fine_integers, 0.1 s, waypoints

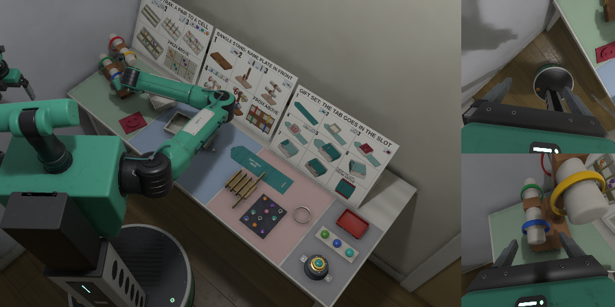R 669 0 105, 57 43 -70, 60 -80 0, 89. L 419 300 296, 0 0 -100, 0 -100 0, 110. Base. Camera -542 -501 1456, 53 2 -85, 2 -100 -1
66945,23,10548,-25535,-8482,-10697,8883,41925,30023,29638,31397,12,-25,11000,0,0,0

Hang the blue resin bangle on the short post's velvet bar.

64313,-3074,11362,-25550,-8453,-10519,8883,41934,30007,29649,31410,13,-5,11000,-1,0,-1
